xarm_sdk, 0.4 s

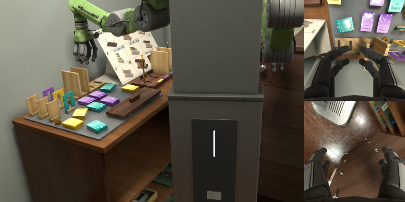R 368 -194 149, 0 0 -100, 87 50 0, 126, tips 18 -74 147, 18 74 147, -18 74 147, -18 -74 147. L 375 609 168, 1 -1 -100, -94 35 -1, 24, tips 18 20 147, 18 -20 147, -18 -20 147, -18 20 147. Base. Camera -1168 -39 672, 89 20 -41, 19 -98 -7
right.set_servo_cartesian([368.5, -194.4, 148.8, -179.8, -0.3, 120.0])
right.set_gripper_position(850)
right.move_thumb(18.4, -73.8, 146.7)
right.move_index(18.4, 73.7, 146.7)
right.move_middle(-18.4, 73.7, 146.7)
right.move_ring(-18.4, -73.7, 146.7)
left.set_servo_cartesian([375.0, 609.5, 168.3, -179.4, -0.3, -110.6])
left.set_gripper_position(162)
left.move_thumb(18.4, 19.6, 147.0)
left.move_index(18.4, -20.3, 147.1)
left.move_middle(-18.4, -20.1, 146.8)
left.move_ring(-18.4, 20.0, 146.9)
base.move(0.0, 0.0, 0.0)

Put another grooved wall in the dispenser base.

right.set_servo_cartesian([368.5, -194.2, 148.8, -179.8, -0.2, 120.0])
left.set_servo_cartesian([349.2, 646.7, 155.0, -180.0, 0.0, -111.1])
left.set_gripper_position(165)
left.move_thumb(18.4, 19.7, 147.0)
left.move_index(18.4, -20.4, 147.1)
left.move_middle(-18.4, -21.0, 146.8)
left.move_ring(-18.4, 20.1, 146.9)
